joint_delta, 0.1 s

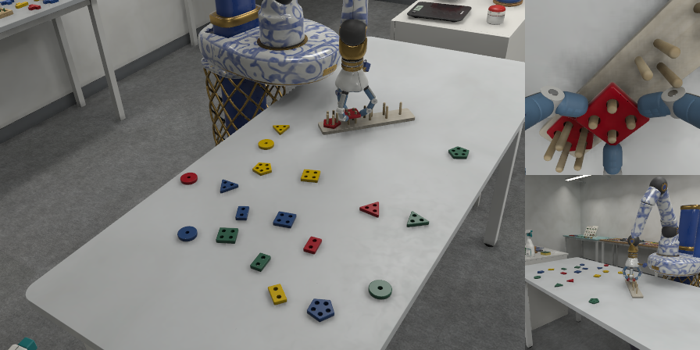R joints -18 38 -25 135 58 17 -43, 369 -29 37, -1 -1 -100, 96 -28 -1, 47, tips 0 -31 136, 28 16 135, -28 16 135. Torso joints 537. Base. Camera 1299 -1120 833, -64 51 -57, 66 75 -7

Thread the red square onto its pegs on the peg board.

R500500500500500500500501t500499501i501501501m499501502 B500500500
